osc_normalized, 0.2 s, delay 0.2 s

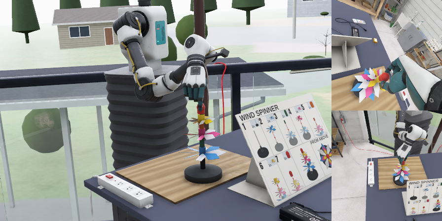R 488 -442 269, 1 1 -100, 37 -93 0, 14, tips 15 27 124, 15 67 125, 7 44 63, -10 42 57, -22 42 51. Base. Camera 1102 -1669 595, -51 83 -24, 86 51 -6

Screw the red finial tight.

[-0.001, 0.002, -0.002, 0.007, 0.000, -0.005, 0.66, 0.000, 0.000, 0.000, 0.000, 0.000, 0.000, 0.000, 0.000, 0.000, 0.000, 0.000, 0.000, 0.000, 0.000, 0.000, 0.000, 0.000, 0.000]
